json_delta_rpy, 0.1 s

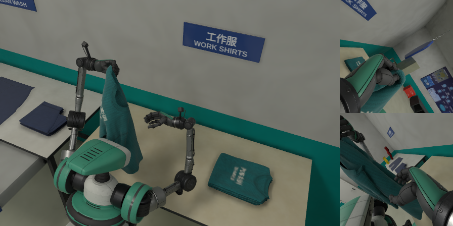R 415 -98 1269, -69 69 -21, 71 70 0, 48, tips 15 16 124, 21 81 125, 4 79 125, -12 81 122, -28 79 109. L 374 62 1571, -68 -73 10, -73 68 0, 0, tips 12 -42 124, 22 -50 126, 2 -50 127, -12 -47 122, -27 -49 109. Base. Camera -613 -664 2336, 70 30 -65, 41 -91 2

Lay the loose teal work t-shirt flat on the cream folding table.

{"right": {"position": {"x": -7.2, "y": 5.8, "z": -1.3}, "grip": 0.44, "index": {"index_x": 0.0, "index_y": 2.2, "index_z": 0.1}, "middle": {"middle_x": 0.0, "middle_y": -2.8, "middle_z": 0.0}, "ring": {"ring_x": 0.0, "ring_y": -2.7, "ring_z": 0.0}}, "left": {"grip": 0.01}}
